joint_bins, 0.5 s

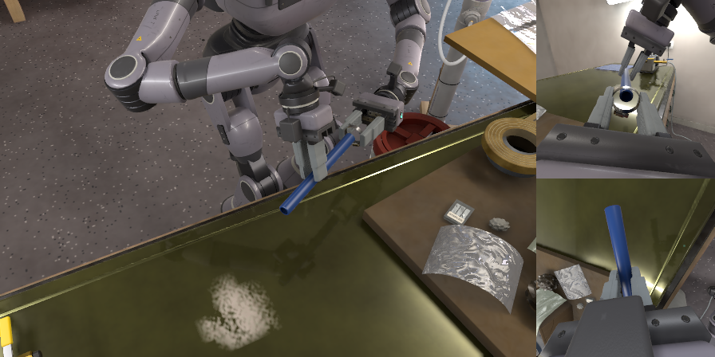R joints 53 60 -48 114 -126 91 -55, 485 -339 143, 44 -11 -89, -90 -16 -42, 20. L joints 46 2 -68 69 -34 22 -114, 466 -201 133, 17 -98 6, -97 -18 -19, 37. Torso joints 350. Camera 853 -781 783, -49 44 -76, 67 74 0

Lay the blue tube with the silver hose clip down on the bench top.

128 128 128 128 128 128 128 1 130 91 140 79 126 142 113 73 128
